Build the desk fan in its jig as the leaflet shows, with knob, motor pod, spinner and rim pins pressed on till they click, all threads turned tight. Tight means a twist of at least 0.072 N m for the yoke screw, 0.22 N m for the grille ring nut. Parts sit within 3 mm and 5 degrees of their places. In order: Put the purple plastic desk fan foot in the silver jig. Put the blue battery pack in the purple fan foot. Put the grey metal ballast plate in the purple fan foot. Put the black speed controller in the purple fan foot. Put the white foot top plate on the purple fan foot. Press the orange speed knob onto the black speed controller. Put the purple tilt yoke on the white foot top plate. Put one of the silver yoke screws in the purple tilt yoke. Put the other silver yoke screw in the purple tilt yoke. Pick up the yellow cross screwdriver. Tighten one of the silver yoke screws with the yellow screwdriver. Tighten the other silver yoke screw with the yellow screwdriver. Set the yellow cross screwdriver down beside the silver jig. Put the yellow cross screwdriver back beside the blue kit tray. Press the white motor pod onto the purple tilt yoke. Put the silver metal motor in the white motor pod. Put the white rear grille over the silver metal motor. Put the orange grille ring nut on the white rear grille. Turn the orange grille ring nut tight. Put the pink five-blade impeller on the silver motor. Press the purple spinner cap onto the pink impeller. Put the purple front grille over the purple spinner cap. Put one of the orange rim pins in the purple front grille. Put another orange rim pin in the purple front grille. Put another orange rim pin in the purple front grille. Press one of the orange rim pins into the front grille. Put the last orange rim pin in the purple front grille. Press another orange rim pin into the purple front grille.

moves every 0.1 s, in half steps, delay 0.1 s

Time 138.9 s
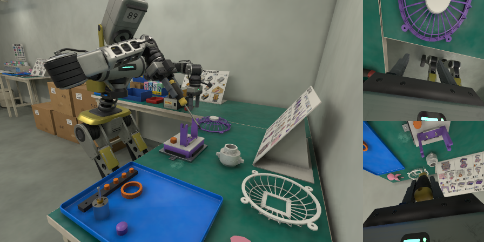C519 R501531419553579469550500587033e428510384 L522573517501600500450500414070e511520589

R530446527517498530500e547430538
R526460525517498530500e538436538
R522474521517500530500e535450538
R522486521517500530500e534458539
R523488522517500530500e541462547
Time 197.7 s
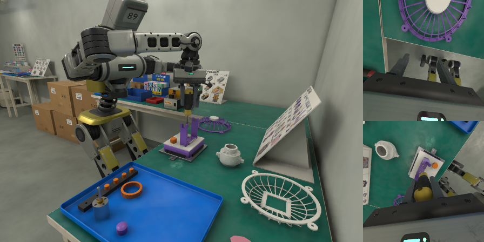C519 R509544423501600500407500464032e442497396 L521573518501600500450500414070e511520589

R499500499500388500500
R500498500499388499500
R500500500497390500500e503506500
R500500500499390501500
R499500499500390500500
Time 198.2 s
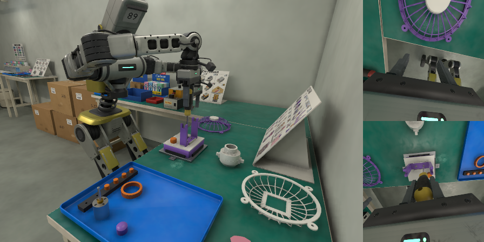C519 R509544423500600499481500402032e443499396 L522573517501600500450500414070e511520589

R499500499500390500500e501506499
R499500499500390500500
R501500501500390500500
R500500500500390500500e503508500
R501500499499388499500
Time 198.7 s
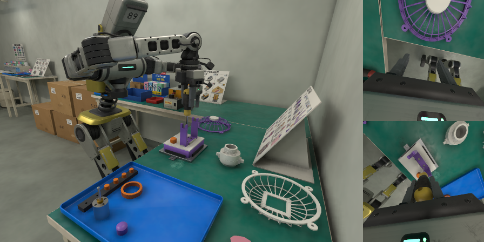C519 R509544423500600500574500432032e443501396 L522573517501600500450500414070e511520589

R501498499499388499500e500502500
R500500500500390500500
R500500500500390500500
R500500500499390499500e503504500
R503500500499390499500
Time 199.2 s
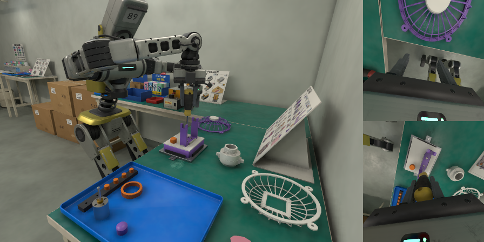C519 R509544423500600500596500527032e443503395 L522573517501600500450500414070e511520589

R501498501499390499500
R500500500500396500500e504502502
R500508500499434501500
R500514500500476500500
R500512500500496500500
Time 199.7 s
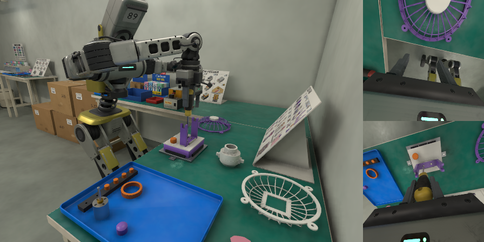C519 R509545423500600500547500588032e443504395 L522573517501600500450500414070e511520589

hold
hold
R500506500500546500500
R499506499500592500500
R499506499500610500500e500494500
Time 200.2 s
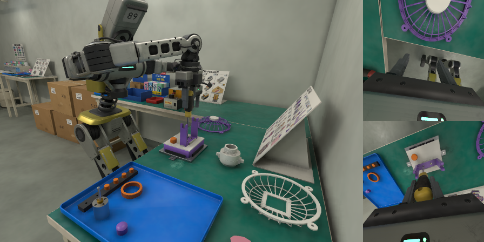C519 R509546423501600500572500569032e443504395 L521573518501600500450500414070e511520589

R499506499501612501500
R499506499501612501500
R499506499501612501500e501494501
R499506501501612501500
R499506501501612501500
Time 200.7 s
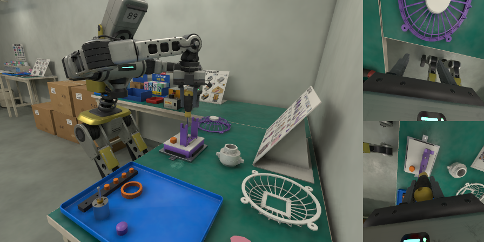C519 R509546423501600500597499476032e443502395 L521573518501600500450500414070e511520589

R499506501501612501500
R499506501501612501500e497492500
R499506501501612501500
R499506501501614501500
R500506500501612501500
